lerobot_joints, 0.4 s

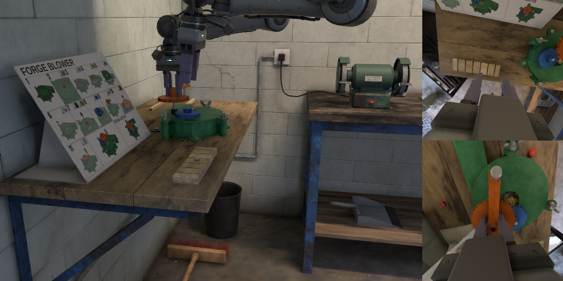R joints 12 -7 -45 77 45 -92 86, 406 5 982, 0 -5 -100, -100 -7 0, 25. L joints -33 11 -10 134 21 -93 -2, 261 243 1070, 13 1 -99, 9 -100 0, 44. Torso joints 701. Base. Camera -130 1231 1217, 30 -91 -29, -95 -32 0
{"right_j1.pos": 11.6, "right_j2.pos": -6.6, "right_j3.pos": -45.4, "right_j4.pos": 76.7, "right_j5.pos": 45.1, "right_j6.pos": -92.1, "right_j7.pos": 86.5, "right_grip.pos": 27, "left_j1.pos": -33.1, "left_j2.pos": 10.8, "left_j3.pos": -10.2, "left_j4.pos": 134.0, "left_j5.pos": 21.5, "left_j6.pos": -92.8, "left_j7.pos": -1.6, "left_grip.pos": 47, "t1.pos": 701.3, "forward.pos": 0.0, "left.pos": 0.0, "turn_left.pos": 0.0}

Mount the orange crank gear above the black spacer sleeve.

{"right_j1.pos": 10.3, "right_j2.pos": -8.7, "right_j3.pos": -41.9, "right_j4.pos": 72.4, "right_j5.pos": 41.4, "right_j6.pos": -87.0, "right_j7.pos": 87.2, "right_grip.pos": 0, "left_j1.pos": -33.0, "left_j2.pos": 10.8, "left_j3.pos": -10.3, "left_j4.pos": 134.0, "left_j5.pos": 21.5, "left_j6.pos": -92.8, "left_j7.pos": -1.6, "left_grip.pos": 47, "t1.pos": 701.2, "forward.pos": 0.0, "left.pos": 0.0, "turn_left.pos": 0.0}
